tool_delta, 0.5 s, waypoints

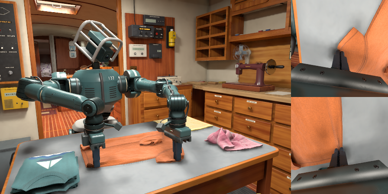R -185 351 682, 0 100 -1, 42 -1 -91, 4. L 114 351 722, 1 100 -3, -44 3 90, 2. Base. Camera 1165, 0 16 99, 100 2 0

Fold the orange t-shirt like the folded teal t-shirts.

R500500499497501500496 L500501492500500500502 B500500500
